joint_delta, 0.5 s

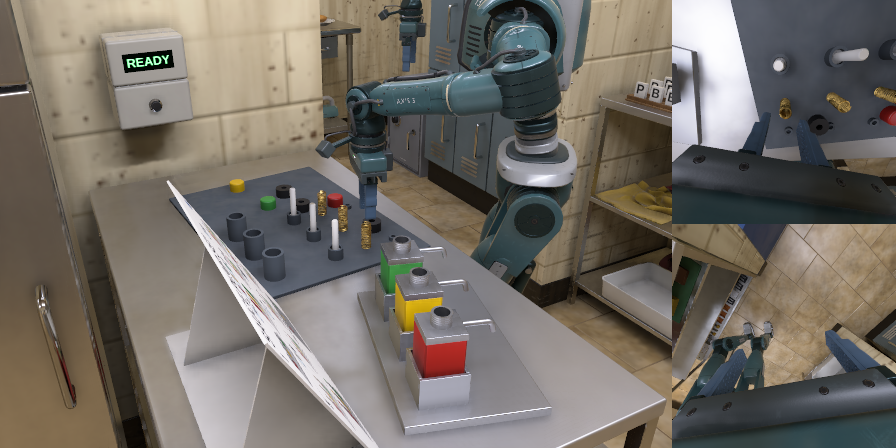R joints -4 102 4 124 100 -84 34, 332 -380 1088, 0 0 -100, 0 -100 0, 110. L joints 93 97 -109 127 80 -77 56, 292 403 978, 0 -1 -100, 42 -91 1, 37. Torso joints 489. Base. Camera 73 1440 1475, 24 -86 -45, -97 -25 -2

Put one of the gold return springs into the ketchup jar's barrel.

L479482483486482534509500 B500500500
